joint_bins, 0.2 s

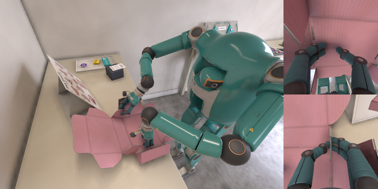R joints 56 44 -62 107 24 -75 164, 540 -128 60, 65 2 -76, 2 -100 -1, 0, tips 0 -6 144, 12 7 147, -12 7 145. L joints 66 33 -62 83 72 -82 148, 474 64 22, -4 -14 -99, 0 -99 14, 26, tips 0 23 146, 12 -21 147, -12 -21 147. Torso joints 484. Base. Camera 677 429 699, -32 -68 -66, -92 38 4

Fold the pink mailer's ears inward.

108 124 135 137 90 129 131 0 128 128 128 128 128 128 128 128 128 128 128 128 127 128 128 128 63 128 128 128 128 128 128 128 128 128 128 128 128 128
